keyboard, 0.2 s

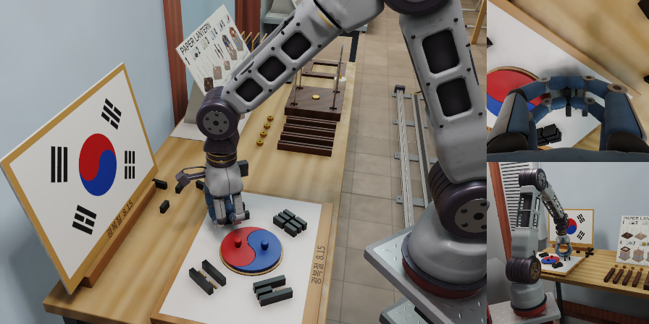R -40 634 714, 0 100 -1, -34 1 94, 0, tips 18 -8 130, 18 5 130, -18 10 132, -18 -10 132. Base. Camera 666, 0 57 82, 100 0 0

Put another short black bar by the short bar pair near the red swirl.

> r1 thumb 0 -1 0 index 0 2 0 ring 0 -1 0
